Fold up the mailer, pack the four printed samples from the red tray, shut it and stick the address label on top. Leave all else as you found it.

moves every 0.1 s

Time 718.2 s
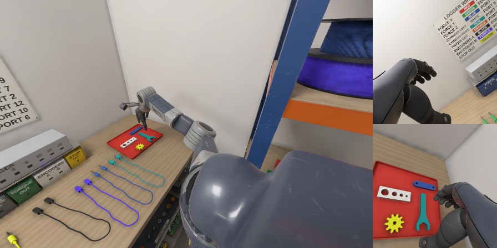C533 R440610423500600500447500585078t515500624i521593625m504593626r487594622l473594607e513577352 L366556197449576540560565453079t515501624i521406626m504406625r487406622l473406607e455570112 E438533

hold
hold
hold
hold
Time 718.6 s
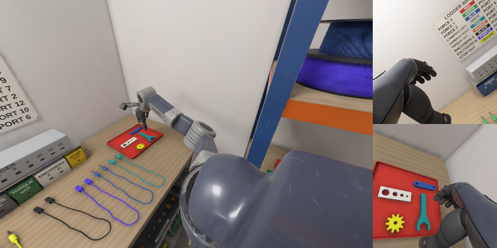C533 R440610423500600500447500585078t515500624i521593625m504593626r487594622l473594607e513578353 L366556197449576540560565453079t515501624i521406626m504406625r487406622l473406607e455570113 E438533

hold
hold
hold
E511502
E535506
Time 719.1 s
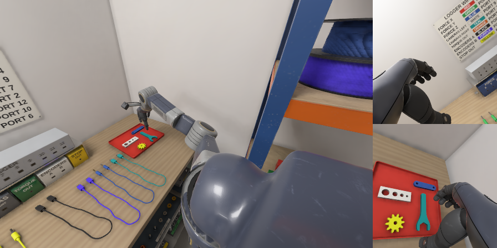C534 R444610424500600500449500586078t515500624i521593625m504593626r487594622l473594607e516577352 L366556201450576541559565451079t515501624i521406626m504406625r487406622l473406607e452570114 E439533

E568513
E601519
E625524
E636526
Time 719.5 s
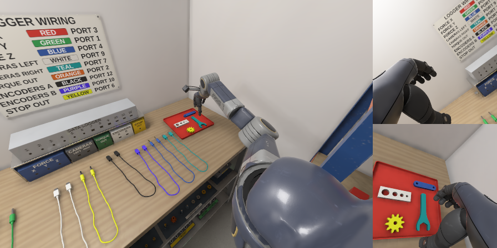C538 R517608432500600500483500599078t515500624i521593625m504593626r487594622l473594607e559576340 L365555250468576556538565434079t515501624i521406626m504406625r487406622l473406607e415568139 E460537

E633526
E615523
E586517
E551510
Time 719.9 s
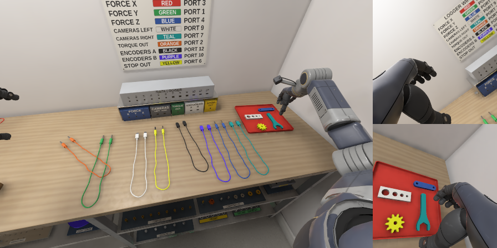C543 R617606398500600500534500594078t515500624i521593625m504593626r487594622l473594607e607574297 L394553317500576565500565424079t515501624i521406626m504406625r487406622l473406607e382566195 E490543

hold
hold
hold
hold
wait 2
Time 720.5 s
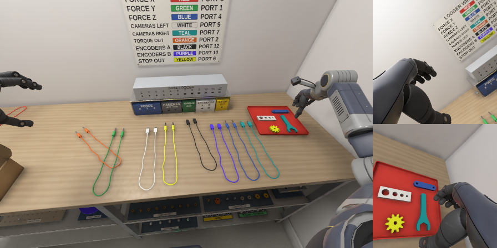C544 R631606388500600500542500591078t515500624i521593625m504593626r487594622l473594607e612573288 L402552326505576564493565424079t515501624i521406626m504406625r487406622l473406607e380566205 E495544

R493517500500510500500t500505500i500494500m500495500r500495500l500496501
R485536502500520500500
R481543503500523500500m500495500
R482541503500523499500t500505500i500497500m500499499
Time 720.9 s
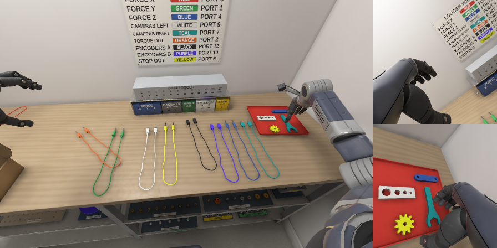C544 R626618389499600500562500578068t515505624i521588625m504589626r488589622l473587610e609579290 L402552326505576564493565424079t515501624i521406626m504406625r487406622l473406607e379566205 E495544

R485538502500521499500t500501500i501500500m500499500
R488534501500517500500e485509513
R492527500500511500500i500501500e489505509
R496521500500506500500
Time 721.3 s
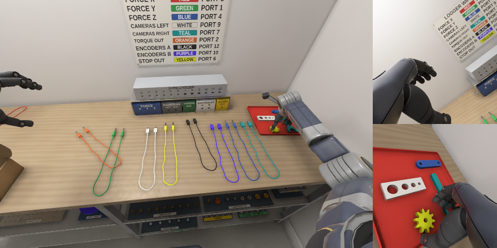C544 R621634390500600500580500560066t515506624i521588625m504588625r488589622l474587610e603584294 L402553326506576564493565424079t515501624i521406626m504406625r487406622l473406607e380566205 E495544

R499517499
R500514498
R500507499
hold
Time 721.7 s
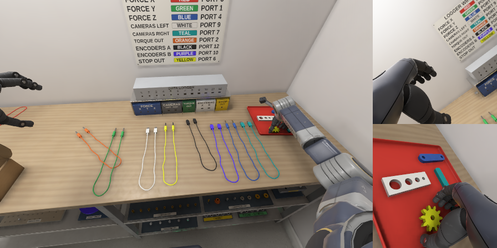C544 R620639390500600500581500558066t515506624i521588625m504587625r488589622l474587610e602587295 L402553326506576564493565424079t515501624i521406626m504406625r487406622l473406607e380566205 E495544

hold
hold
Rt500509500i500490500m500492500r500492500l499496499
Rt500513500i500487500m500488500r500488500l499492499
R499501499t500512500i500487500m500488500r500488500
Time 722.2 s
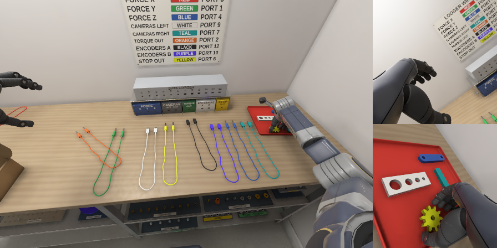C544 R620640390501600500581499558053t515513624i521580625m504582625r488582622l473582610e601587295 L402553326506576564493565424079t515501624i521406626m504406625r487406622l473406607e380566205 E495544

Rt500510500i500488500m500488500r500488500l500491499
Rt500509500i500489500m500488500r500488500l500488500
Rt500509500i500496500m500490500r500495500l500494500
Rt500501500i500500499m500500499r500496500l500496500
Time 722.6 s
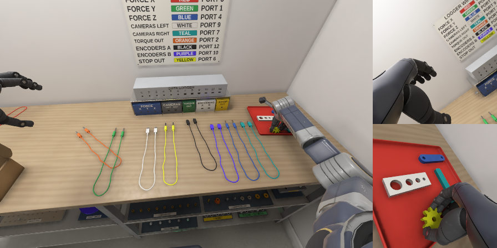C544 R620639391501600500581499558036t515519625i521570626m504571626r488568622l473570609e601587295 L402553326506576564493565424079t515501624i521406626m504406625r487406622l473406607e380566205 E495544

Rt500508498i500498499m500500499
Rt501513497i500494499m500498499
Rt501514497i500493499m500496499
Rt501514497i500491498m500494498r500498500l500498500
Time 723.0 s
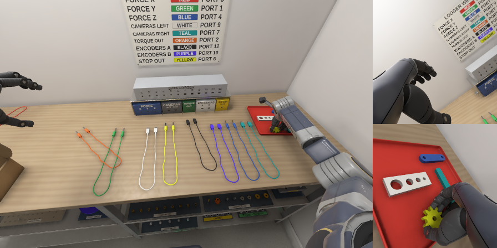C544 R620639390500600500581500558036t515521624i521571625m504573625r488567622l473569609e601587295 L402553326506576564493565424079t515501624i521406626m504406625r487406622l473406607e380566205 E495544

Rm500493498
hold
Rm501494499
R501500498
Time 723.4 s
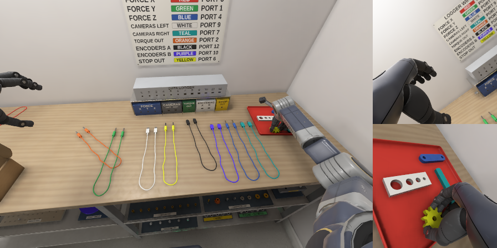C544 R620639390500600500581500558035t515521624i521570625m504572625r488565622l473567609e601587295 L402553326506576564493565424079t515501624i521406626m504406625r487406622l473406607e380566205 E495544

R501499498
R500493499
R500483499
R497472498
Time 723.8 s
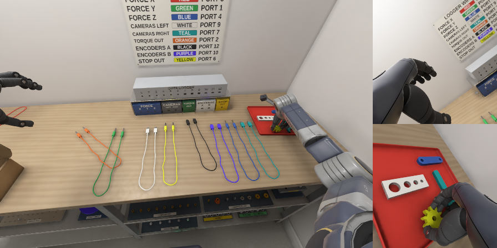C544 R620635390500600500581500558035t515521624i521570625m504572625r488565622l473567609e602585295 L402553326505576564493565424079t515501624i521406626m504406625r487406622l473406607e380566205 E495544

R493463495
R486455493e508484500
R478450490e508481500
R468456486500497500500e506487500
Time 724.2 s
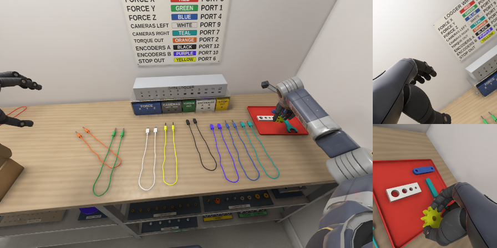C544 R612615387500600501581499559035t515521624i521570625m504572625r488565622l473567609e606579294 L402552326505576564493565424079t515501624i521406626m504406625r487406622l473406607e380566205 E495544

R458469482500494500500e505495497
R450483478499491500500e503502496
R443494475499489501500e500508496
R440501474499487501500e498511497
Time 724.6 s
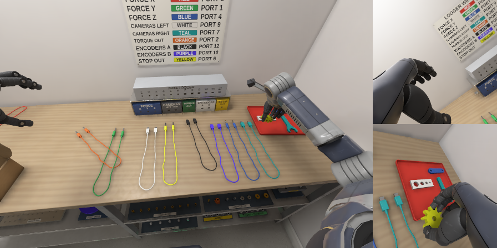C544 R590609377500600501572499570035t515521624i521570625m504572625r488565622l473567609e607580292 L402552326506576564493565424079t515501624i521406626m504406625r487406622l473406607e380566205 E495544

R439502474499487500500e495510501
R439502474499487501500e492508505
R439502474499487501500e490507508
R438503473499487501500e486506512
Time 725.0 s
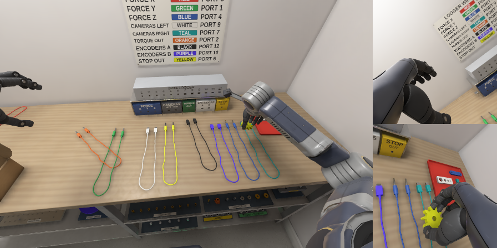C544 R563610366500600500557499582035t515521624i521570625m504572625r488565622l473567609e605583294 L402552326506576564493565424079t515501624i521406626m504406625r487406622l473406607e380565205 E495544

R439502473500487500500e483505515
R439501474500487500500e480504517
R439501474499487501500e476503520
R440501474499487501500e473501521
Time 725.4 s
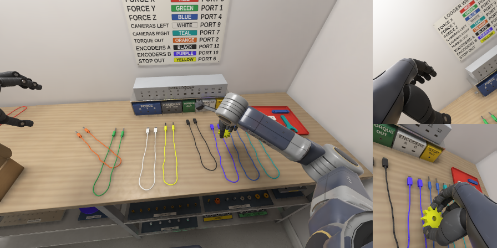C544 R536610355500600500539500592035t515521624i521570625m504572625r488565622l473567609e596585301 L402552326506576564493565424079t515501624i521406626m504406625r487406622l473406607e380565205 E495544

R441502474499487500500e468500522
R441501474500487500500e465501521
R440501474500487501500e461498521
R440501474500487501500
